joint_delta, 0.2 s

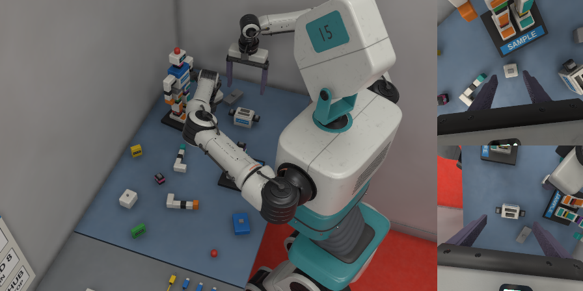R joints 107 39 -107 88 -76 85 -65, 514 -217 195, -1 1 -100, 93 37 0, 112. L joints 91 -6 -111 52 -84 68 51, 579 -44 77, 17 -2 -99, -13 -99 0, 63. Torso joints 334. Base. Camera -293 857 1389, 43 -50 -75, -75 -66 1

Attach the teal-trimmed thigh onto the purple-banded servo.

R498502500481495503481500 L495492489503482481534500 B500500500
